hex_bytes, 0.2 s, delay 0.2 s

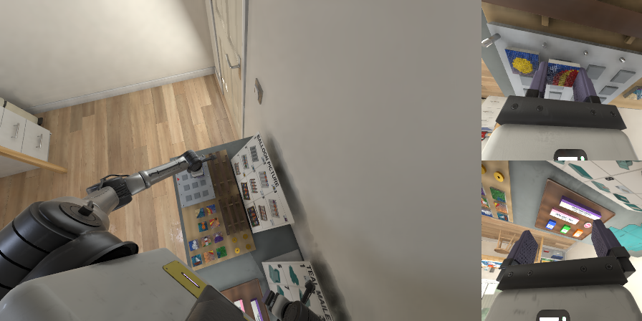R 128 717 -244, -17 98 -13, 79 6 -61, 94. L -227 925 294, 0 100 0, 29 1 -96, 44. Base. Camera 1794, 0 93 36, 100 0 0

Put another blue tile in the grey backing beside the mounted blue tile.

8008008008008008000008087FE828800800800A19800800800
